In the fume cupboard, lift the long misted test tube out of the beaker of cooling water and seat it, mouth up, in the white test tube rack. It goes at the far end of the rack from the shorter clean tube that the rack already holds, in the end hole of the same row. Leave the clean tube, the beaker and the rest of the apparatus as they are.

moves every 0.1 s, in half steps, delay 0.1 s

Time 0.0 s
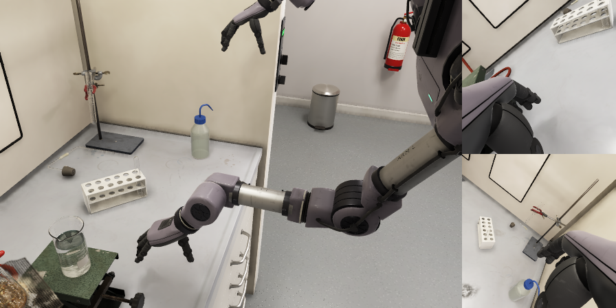C532 R513589540500600500403500523096t515488623i526605624m505606625r484606622l460602603e605495548 L467685423500600500597500477096t515512623i526395624m505394625r484394622l460398603e569629403

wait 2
Lr501511501l500502501
Lr504542494l505524507
Lr505563467l511553495
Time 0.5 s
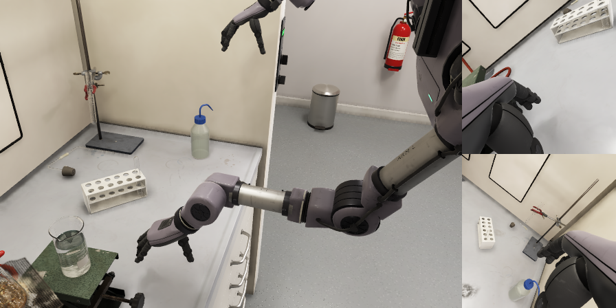C532 R513589540500600500403500523096t515488623i526605624m505606625r484606622l460602603e605495548 L467685423500600500597500477096t515512623i526395624m505394625r484396622l460398603e569629403

Lr504551447l512561467
Lr501523457l507539453
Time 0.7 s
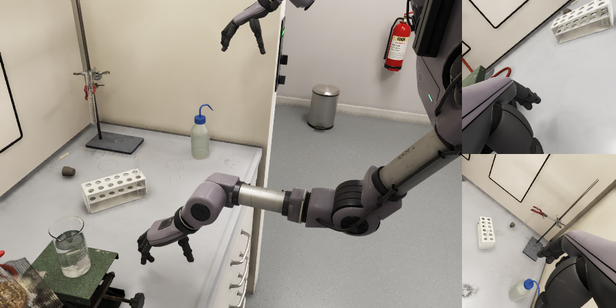C532 R513589540500600500403500523096t515488623i526605624m505606625r484606622l460602603e605495548 L467685423500600500597500477096t515512623i526395624m505394625r488436614l466424610e569629403

Lr500504478l502511465
Lr500501493l499498485
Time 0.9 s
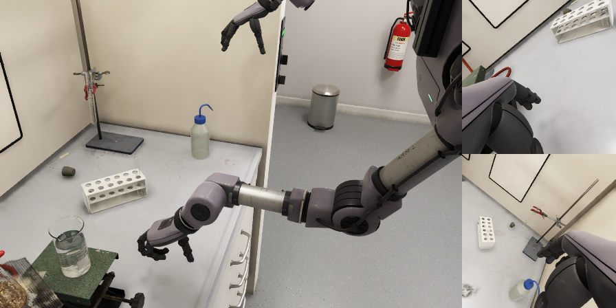C532 R513589540500600500403500523096t515488623i526605624m505606625r484606622l460602603e605495548 L467685423500600500597500477096t515512623i526395624m505394625r489460575l474463577e569629403

Lr500500495l500499494
R506512494500498497500 L499488490499498501500t500497501i500503501m500504500
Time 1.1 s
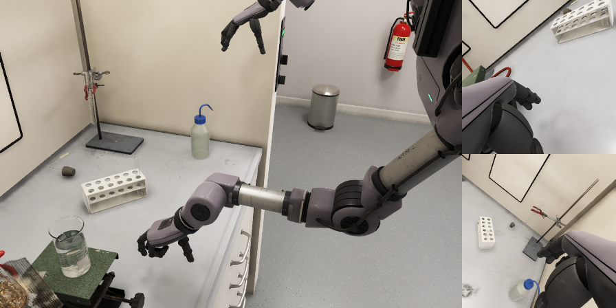C532 R513589540500600500403500523096t515488623i526605624m505606625r484606622l460602603e605495548 L467685423500600500597500477096t515512623i526395624m505394625r489460570l473462563e569629403

R516532484501492493500 L496468476497494500500t500493501i499507501m500507500
R528554474501488487500 L494446458494492500500t500490501i499510501m500510500r500500499
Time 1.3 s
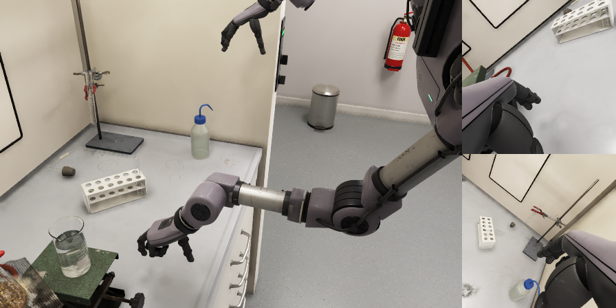C532 R514590540501600500403501523096t515488623i526605624m505606625r484606622l460602603e605495548 L467684422500600500597500477096t515512623i526395625m505394625r489460567l473462560e570629403

R537570466500484483500 L493428445492488500500t500489501i499510500m500511500
R544578462500482480500 L500420438489486500500t500490500i499510500m500511500
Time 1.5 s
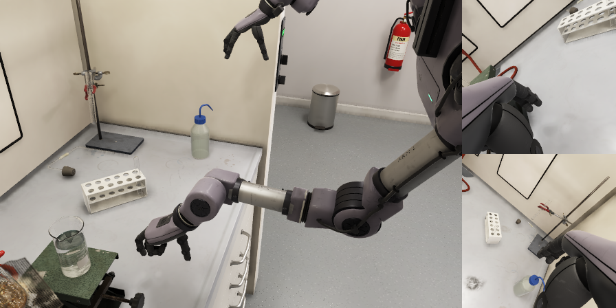C532 R517596538505600501402505519096t515488623i526605624m505606625r484606622l460602603e603497549 L466679418500600498598500480089t515505624i525402626m505401625r489460567l473462560e570629402

R549582459501480479500 L504414436492486500500t500489500i499510500m500511500
R555578456500480480500 L511414435492484500500t500489500i499511500m500511500
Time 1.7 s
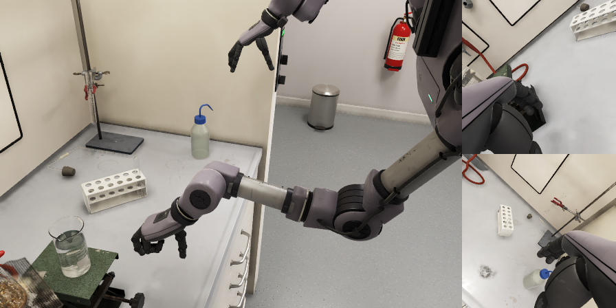C532 R521604534512599501401512512096t515488623i526605624m505606625r484606622l460602603e600499549 L466670412500600494599500485077t515499625i525408626m505408625r489460566l473462560e570630400

R556574455499480482500 L515416436492484500500t500489500i499510500m500511500
R562572455497480480500 L524414439493482499500t500489500i499510500m500510500
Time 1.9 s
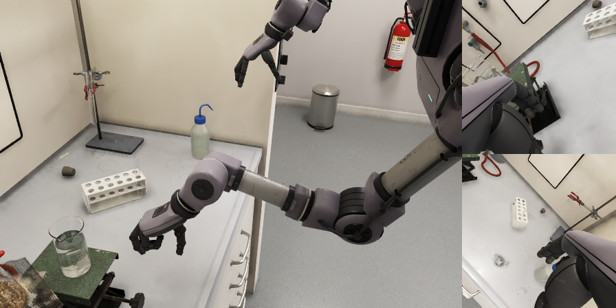C532 R527612529519598503402519505096t515488623i526605624m505606625r484606622l460602603e596502550 L467661404500600491600500491063t515492625i524415626m505414625r489460566l473462560e570630398

R563568453497480480500 L532416439494482500500t500490499i500504499m500505499r500500499l500500499
R566562453496480482500 L538418442494482500500t500502500i500501500m500501500r500501500
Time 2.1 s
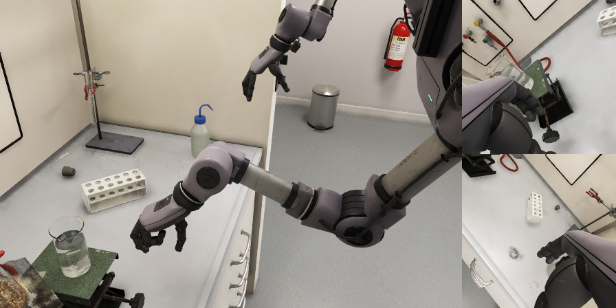C532 R534620524526597504403526497096t515488623i526605624m505606625r484606622l460602603e593505551 L470652398500599489600500497050t515486625i523421626m505421625r489460566l473462560e569630397

R571558452494478480500 L545420443496480499500t500502500i500501500m500501500r500500501
R569552453493480482500 L549426448499482499500t500501500i500501500m500500501r500500501
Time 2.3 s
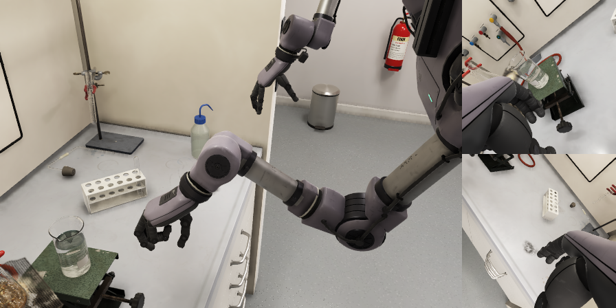C532 R542627519532595505406532490096t515488623i526605624m505606625r484606622l460602603e590509552 L474643391500599487600500504044t515482624i523423625m505423625r489460566l473462559e570631395

R568546455494480483500 L551430452500482500500t501483498i499508499m500507499r500499498l500500499
R559536463494484486500 L548444460499484499500t500499500i500501500m500501500r500500499l500500501
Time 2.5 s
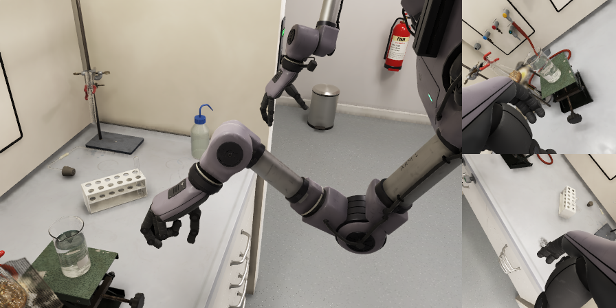C532 R549632514538592505409538482096t515488623i526605624m505606625r484606622l460602603e587512552 L479635386501599487599500511047t515485624i523424625m505423625r489460567l473462559e569631393

R542524474496488490500 L535458473499488499500t500496500i500502500m500503500
R525514483497494494500 L521476484t499506501i500497501m500498501r500500501l500500501
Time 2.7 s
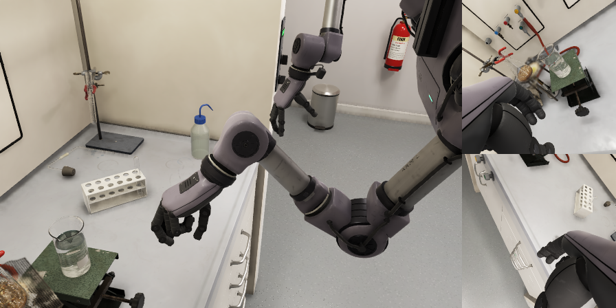C532 R556636510543590506413543475096t515488623i526605624m505606625r484606622l460602603e585515552 L484629381502599487599500517034t516476624i523428625m505427625r489460565l473462559e569632391

L507490493500498500500i500498500
Lm500498500
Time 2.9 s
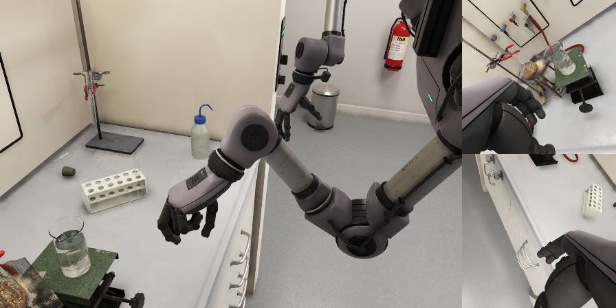C532 R559638508544589507415544472096t515488623i526605624m505606625r484606622l460602603e584517553 L487626380502599487598500519038t515479624i523426625m505426625r489460566l473462560e569632391

hold
hold
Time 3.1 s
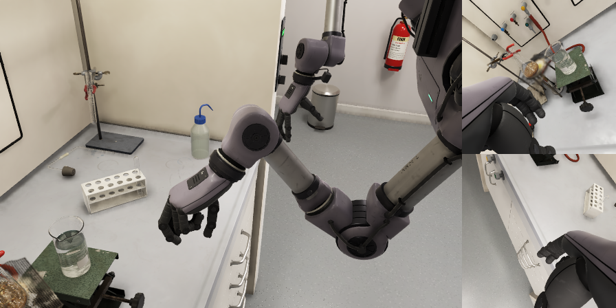C532 R560638508545589506415545472096t515488623i526605624m505606625r484606622l460602603e583517552 L487626379502599487598500519042t515481625i523425625m505425626r489460566l473462560e569632390

B502498497
B506492488
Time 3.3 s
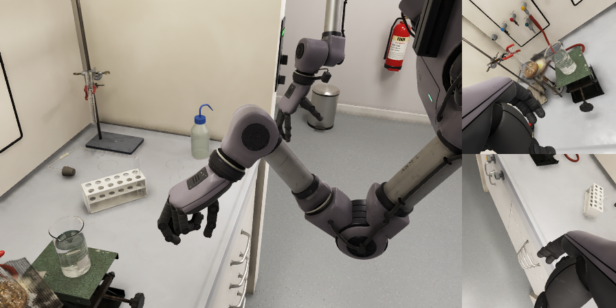C532 R560638508545589506415545472096t515488623i526605624m505606625r484606622l460602603e583517552 L487626379502599487598500519042t515481625i523424625m505424625r489460566l473462560e569631390

B512484475
B519476462
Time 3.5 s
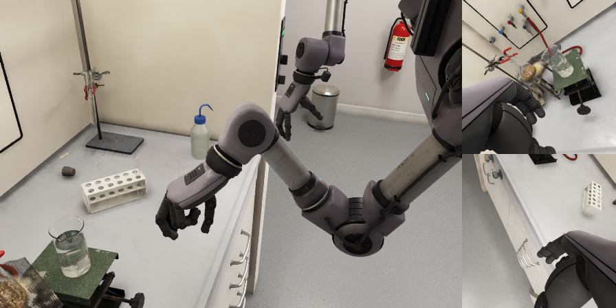C532 R560638512545589505414545474096t515488623i526605624m505606625r484606622l460602603e584517554 L485626385502599487599500517042t515481625i523424625m505424625r489460566l473462560e567631393

B525468451
B529462441
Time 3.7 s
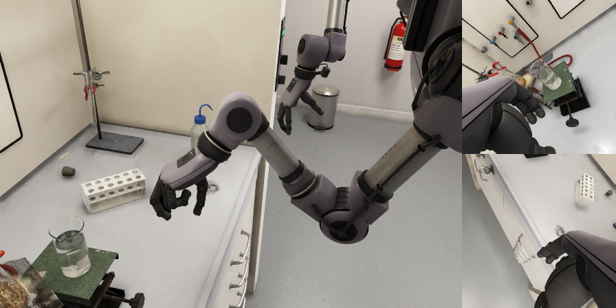C532 R562638522545589503413544480096t515488623i526605624m505606625r484606622l460602603e588517562 L479626400501599487599500511042t515481625i523424625m505424625r489460566l473462560e563631401

B532457434
B534453427
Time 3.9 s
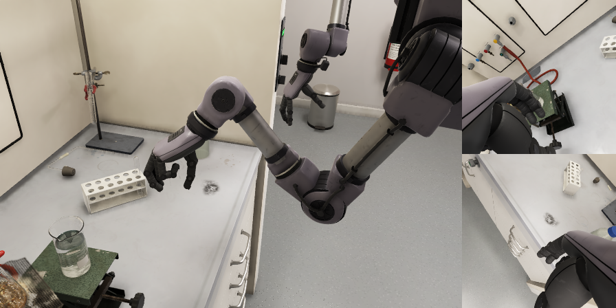C532 R567638537545589499411544488096t515488623i526605624m505606625r484606622l460602603e596517573 L473626423500599487600500502042t515481625i523424625m505424625r489460566l473462560e557631415

B536450423
B538448420
